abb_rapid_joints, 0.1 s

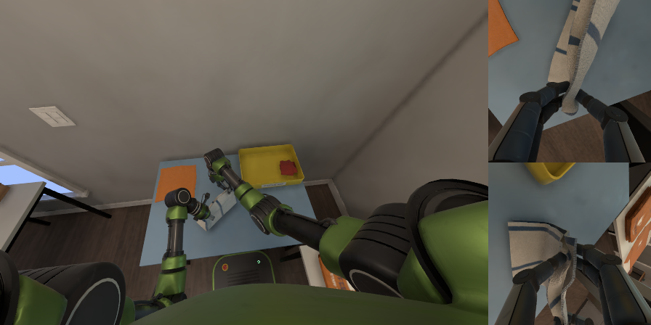R joints -32 27 64 8 -88 159, 484 26 953, -43 -40 -81, -44 -70 57, 4, tips 0 -11 145, 12 10 148, -12 9 148. L joints -2 -14 115 37 -111 68, 363 149 954, 13 -1 -99, -53 -85 -6, 3, tips 0 14 146, 12 -6 147, -12 -6 148. Torso joints 785. Base. Head -8 56. Camera 104 -8 1779, 55 -8 -83, -14 -99 0
T_ROB_R: MoveAbsJ [-31.5,26.9,63.7,8.4,-88.4,159.0], vmax, fine, tool0;
T_ROB_R: g_MoveTo 3.6;
T_ROB_R: Set_thumb [0.0,-11.2,145.2];
T_ROB_R: Set_index [11.5,10.2,148.2];
T_ROB_R: Set_middle [-11.5,8.7,147.8];
T_ROB_L: MoveAbsJ [-2.1,-14.1,114.7,37.0,-111.1,68.0], vmax, fine, tool0;
T_ROB_L: g_MoveTo 3.0;
T_ROB_L: Set_thumb [0.0,13.9,146.1];
T_ROB_L: Set_index [11.5,-6.5,147.0];
T_ROB_L: Set_middle [-11.5,-6.0,148.0];
Set_torso [785.4];
Set_base [0.0,0.0,0.0];
Set_head [-7.9,56.0];

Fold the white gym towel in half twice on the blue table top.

T_ROB_R: MoveAbsJ [-31.8,31.2,64.2,9.0,-90.8,159.6], vmax, fine, tool0;
T_ROB_R: g_MoveTo 0.0;
T_ROB_R: Set_thumb [0.0,3.0,139.2];
T_ROB_R: Set_index [11.5,-4.2,141.9];
T_ROB_R: Set_middle [-11.5,-4.6,141.8];
T_ROB_L: MoveAbsJ [2.3,-14.5,121.9,36.0,-112.2,63.1], vmax, fine, tool0;
T_ROB_L: g_MoveTo 0.0;
T_ROB_L: Set_thumb [0.0,-1.4,139.7];
T_ROB_L: Set_index [11.5,5.4,141.8];
T_ROB_L: Set_middle [-11.5,7.3,141.9];
Set_base [0.1,-0.1,0.0];
